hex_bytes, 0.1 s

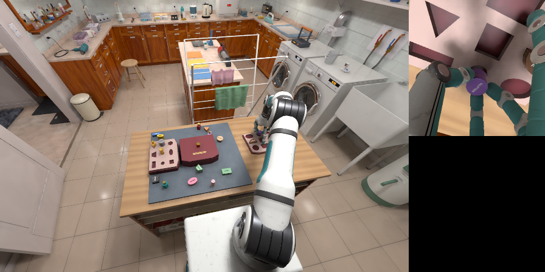R 381 788 724, 1 100 2, -96 0 29, 22, tips 0 -19 146, 90 -29 145, 11 16 146, -11 15 146, -89 -29 145. Base. Camera 839, 0 76 65, 100 0 0

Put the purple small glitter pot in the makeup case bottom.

80480381280A7F0800F35800800800800800800800800800800800800800800800800800800
